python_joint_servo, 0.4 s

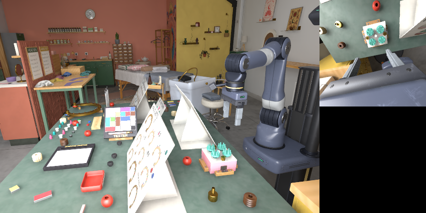R joints -26 18 74 0 88 27, 437 181 238, 0 0 -100, -2 -100 0, 79. Torso joints 411. Base. Camera 889 854 547, -21 -93 -31, -97 23 -3
arm.servo_j([-0.446, 0.310, 1.293, -0.001, 1.541, 0.468])
arm.gripper.move(0.079)
torso.move(0.411)
base.move(0.000, 0.000, 0.000)

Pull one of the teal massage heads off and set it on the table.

arm.servo_j([-0.438, 0.349, 1.412, 0.006, 1.382, 0.500])
arm.gripper.move(0.042)
